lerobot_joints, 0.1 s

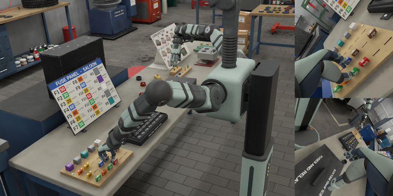R joints 123 40 11 45 4 -96 -125, 519 -426 196, 0 0 -100, -14 99 0, 81, tips 13 -10 103, 18 89 104, 3 90 105, -11 90 102. L joints 161 58 -23 114 6 7 -59, 436 441 47, 0 0 -100, -100 -1 0, 20, tips 13 -23 104, 20 -56 105, 5 -56 105, -9 -34 55. Torso joints 720. Base. Camera -356 1321 920, 48 -75 -44, -86 -51 -6
{"right_j1.pos": 123.3, "right_j2.pos": 40.0, "right_j3.pos": 11.5, "right_j4.pos": 44.7, "right_j5.pos": 3.8, "right_j6.pos": -95.9, "right_j7.pos": -124.9, "right_grip.pos": 100, "right_thumb_x.pos": 12.5, "right_thumb_y.pos": -10.3, "right_thumb_z.pos": 103.3, "right_index_x.pos": 17.7, "right_index_y.pos": 89.0, "right_index_z.pos": 104.3, "right_middle_x.pos": 3.3, "right_middle_y.pos": 89.6, "right_middle_z.pos": 105.3, "right_ring_x.pos": -10.5, "right_ring_y.pos": 89.9, "right_ring_z.pos": 102.2, "left_j1.pos": 161.0, "left_j2.pos": 57.9, "left_j3.pos": -23.0, "left_j4.pos": 113.7, "left_j5.pos": 6.4, "left_j6.pos": 6.7, "left_j7.pos": -59.0, "left_grip.pos": 25, "left_thumb_x.pos": 12.6, "left_thumb_y.pos": -23.2, "left_thumb_z.pos": 104.1, "left_index_x.pos": 20.0, "left_index_y.pos": -55.6, "left_index_z.pos": 105.4, "left_middle_x.pos": 5.0, "left_middle_y.pos": -55.9, "left_middle_z.pos": 105.4, "left_ring_x.pos": -8.6, "left_ring_y.pos": -33.8, "left_ring_z.pos": 55.2, "t1.pos": 719.8, "forward.pos": 0.0, "left.pos": 0.0, "turn_left.pos": 0.0}

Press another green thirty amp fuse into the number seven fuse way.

{"right_j1.pos": 123.6, "right_j2.pos": 40.1, "right_j3.pos": 11.3, "right_j4.pos": 45.1, "right_j5.pos": 3.8, "right_j6.pos": -95.7, "right_j7.pos": -125.0, "right_grip.pos": 100, "right_thumb_x.pos": 12.5, "right_thumb_y.pos": -10.3, "right_thumb_z.pos": 103.3, "right_index_x.pos": 17.8, "right_index_y.pos": 89.0, "right_index_z.pos": 104.3, "right_middle_x.pos": 3.3, "right_middle_y.pos": 89.6, "right_middle_z.pos": 105.3, "right_ring_x.pos": -10.6, "right_ring_y.pos": 89.9, "right_ring_z.pos": 102.2, "left_j1.pos": 154.2, "left_j2.pos": 58.7, "left_j3.pos": -21.4, "left_j4.pos": 112.1, "left_j5.pos": 2.3, "left_j6.pos": 8.9, "left_j7.pos": -60.0, "left_grip.pos": 25, "left_thumb_x.pos": 12.7, "left_thumb_y.pos": -23.2, "left_thumb_z.pos": 104.1, "left_index_x.pos": 20.0, "left_index_y.pos": -55.8, "left_index_z.pos": 105.4, "left_middle_x.pos": 5.0, "left_middle_y.pos": -55.9, "left_middle_z.pos": 105.4, "left_ring_x.pos": -8.6, "left_ring_y.pos": -33.8, "left_ring_z.pos": 55.3, "t1.pos": 720.4, "forward.pos": 0.0, "left.pos": 0.0, "turn_left.pos": 0.0}
